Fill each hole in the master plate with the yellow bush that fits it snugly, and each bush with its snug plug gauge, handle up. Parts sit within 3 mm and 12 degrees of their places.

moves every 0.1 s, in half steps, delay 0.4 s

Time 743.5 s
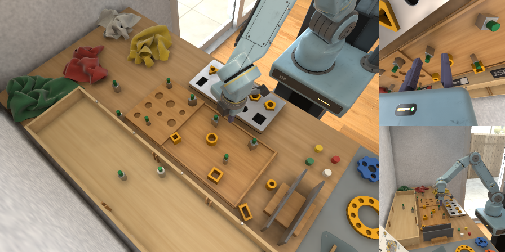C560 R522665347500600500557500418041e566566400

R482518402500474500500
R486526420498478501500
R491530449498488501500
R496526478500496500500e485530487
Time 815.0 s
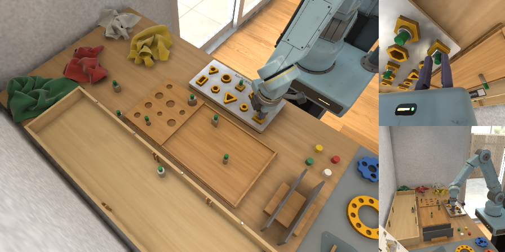C560 R549672357500600500520500402019e586559393

R434488419
R429494413
R431494415
R434498419500500500500
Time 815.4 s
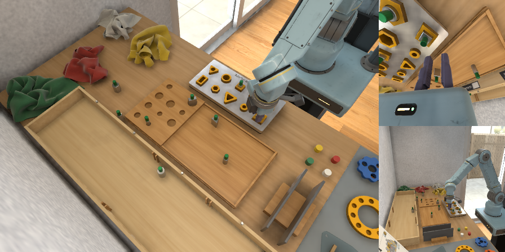C560 R542665348500600500520500402019e586559393

R441500427
R458508449
R476512473
R491508489
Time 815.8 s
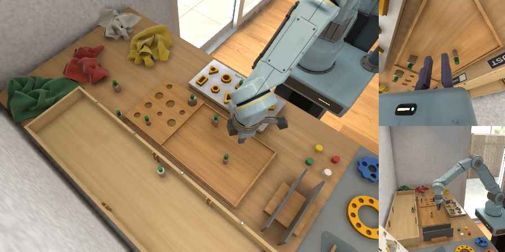C560 R527663330500600500521500402019e577569381

R498504497
hold
hold
hold
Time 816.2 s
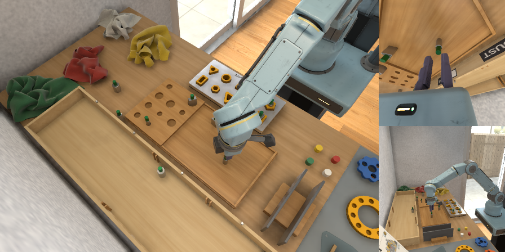C560 R519665320500600500521500402019e571579373

R501506502498500501500
R501514502500500503500
R501524502500500503500
R500530500
R498522501
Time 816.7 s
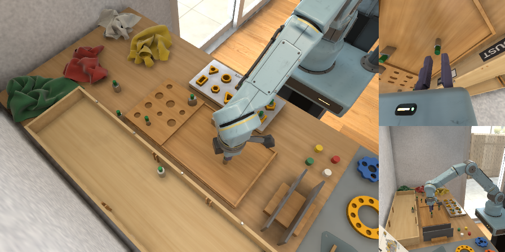C560 R519665320500600500521500402019e570579373

R500512500500500500481
R501506502
hold
R500502503
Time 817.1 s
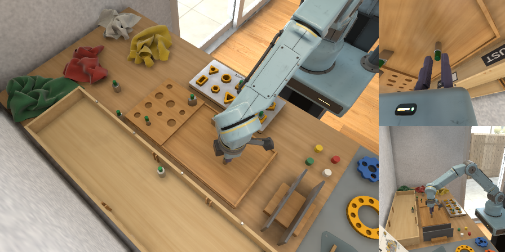C560 R520670320499600499521500402019e570581372

hold
R498496501
R500490500
R500482500
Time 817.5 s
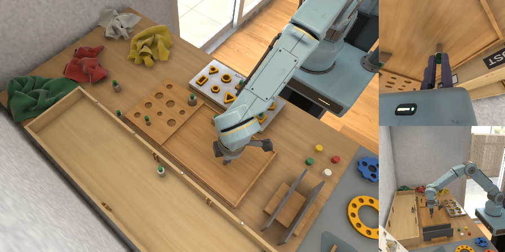C560 R520671320499600499521500402011e570581372

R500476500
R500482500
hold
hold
